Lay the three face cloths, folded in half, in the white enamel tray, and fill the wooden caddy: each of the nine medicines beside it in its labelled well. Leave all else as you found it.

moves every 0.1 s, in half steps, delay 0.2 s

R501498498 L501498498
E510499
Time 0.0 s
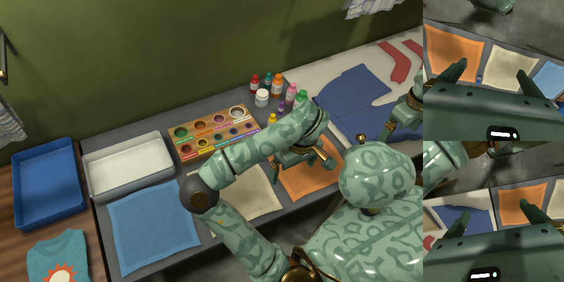C553 R622682382500600500410500457110e680665403 L546692360500600499410499457110e485663332

E534498
E568497
E600495
E620494
E624493
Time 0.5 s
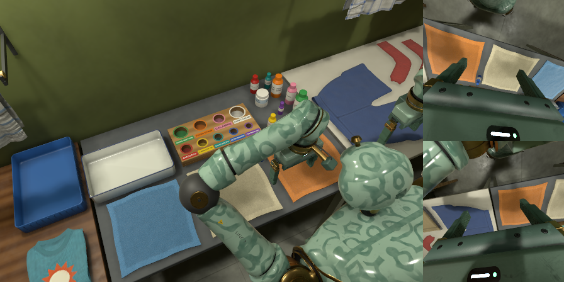C553 R622682382500600500410500457110e680665403 L546691360500600499410499457110e485662332

E610494
E582496
hold
hold
hold
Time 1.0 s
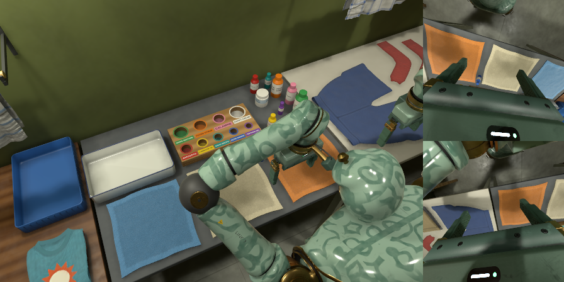C553 R622682382500600500410500457110e680665403 L546691360500600499410499457110e485662332

hold
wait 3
E495500
E476503
E446508
E413513
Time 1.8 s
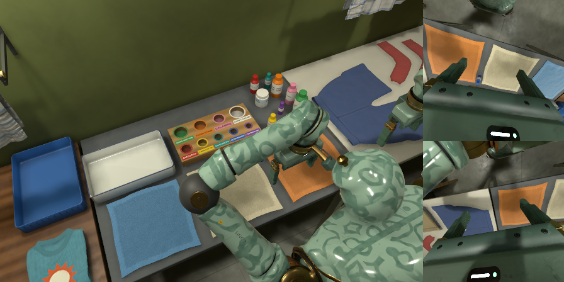C553 R622682382500600500410500457110e680665403 L546691360500600499410499457110e485662332

E385517
E368520
E364521
E374519
E397515
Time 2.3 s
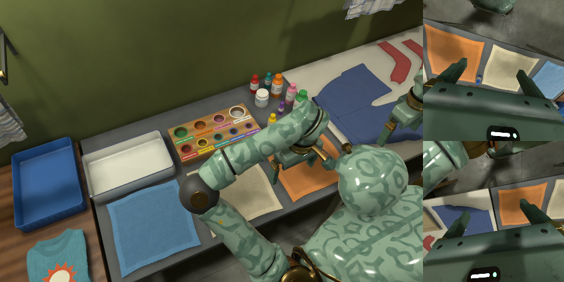C553 R622682382500600500410500457110e680665403 L546691360500600499410499457110e485662332

E432510
hold
hold
hold
hold
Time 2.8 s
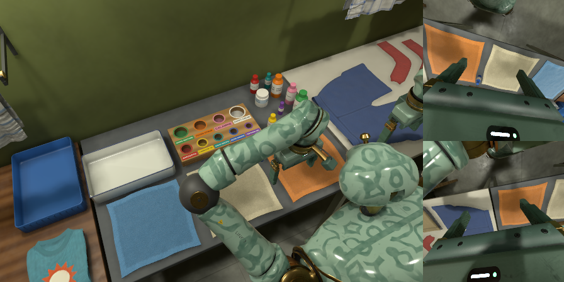C553 R622682382500600500410500457110e680665403 L546691360500600499410499457110e485662332

hold
hold
R500500498500500500460 L500500500500500500460
R500500498500502500460 L500500500502498500460
R500500500500506500460 L500500498502494498460
R500498500500512500500 L500498498500488498473
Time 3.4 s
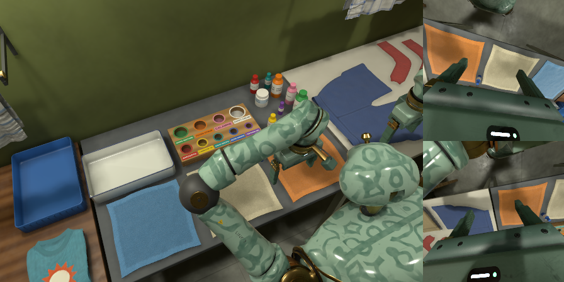C553 R622683382500600500409500458070e680665403 L546692360500600500410499457078e485663332

R500498498500518500500 L500498500500482500500
R500500498500524500500 L500500500500476500500
R500500500500530500500 L500500500500472500500
R499498504500534500500 L500500502500468500500
R499498504500536500500 L500498502500464500500
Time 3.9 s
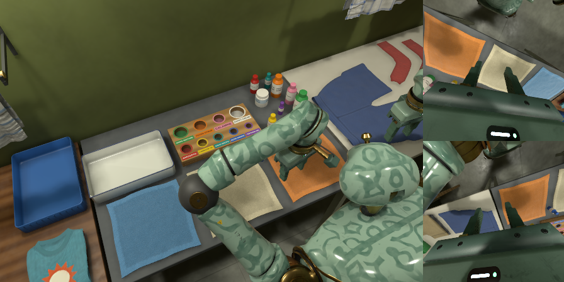C553 R622683382500600500403500476050e679665403 L546692360500600500420500440051e484663332

R497500504500536500500 L500498502500464500500
R497500504500538500500 L497500504500464500500
R497500505500538500500 L497500504500464500500
R496500507500536500500 L497498504500464500500
R496498507500536500500 L497498505500464500500
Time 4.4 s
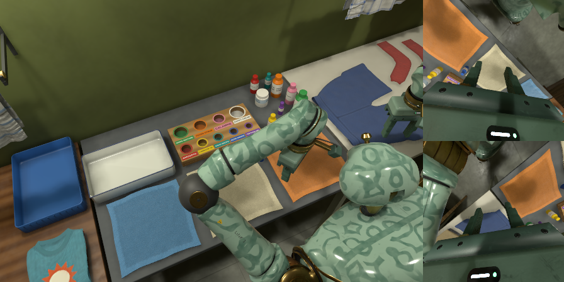C553 R621683384500600500401500512050e679666404 L545692361500600500445500417051e484663332

R496500509500538500500 L496500507500464500500
R496502509500538500500 L496502507500464500500
R496502509500538500500 L496502507500464500500
R494504511502538500500 L496502507500464500500
R493506513502536500500 L496504507500464500500
